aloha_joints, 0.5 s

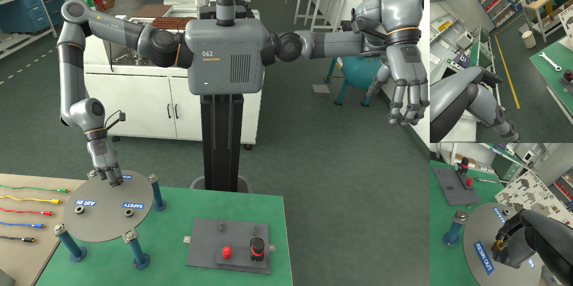R joints 64 120 -101 119 -54 18 141, 427 -377 188, 0 0 -100, 93 36 0, 19, tips 15 27 123, 25 63 124, 6 63 125, -14 43 56. L joints 19 91 14 125 86 -87 40, 498 340 471, 0 0 -100, -100 0 0, 96, tips 17 13 122, 29 -106 123, 6 -107 125, -18 -107 121. Torso joints 717. Base. Camera 989 -85 802, -76 3 -65, 5 100 -1
[0.335, 1.595, 0.247, 2.177, 1.509, -1.521, 0.703, 1.00, 0.017, 0.013, 0.122, 0.029, -0.106, 0.123, 0.006, -0.107, 0.125, -0.018, -0.107, 0.121, 1.115, 2.100, -1.759, 2.078, -0.945, 0.307, 2.465, 0.20, 0.015, 0.027, 0.123, 0.025, 0.063, 0.124, 0.006, 0.063, 0.125, -0.014, 0.043, 0.056, 0.717, 0.000, 0.000, 0.000]

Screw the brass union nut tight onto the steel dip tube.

[0.338, 1.597, 0.242, 2.175, 1.509, -1.519, 0.703, 1.00, 0.017, 0.013, 0.122, 0.029, -0.106, 0.123, 0.006, -0.107, 0.125, -0.018, -0.107, 0.121, 1.251, 1.949, -1.888, 1.853, -0.517, 0.759, 1.504, 0.40, 0.016, 0.019, 0.123, 0.026, 0.073, 0.125, 0.006, 0.074, 0.124, -0.013, 0.040, 0.065, 0.718, 0.000, 0.000, 0.000]
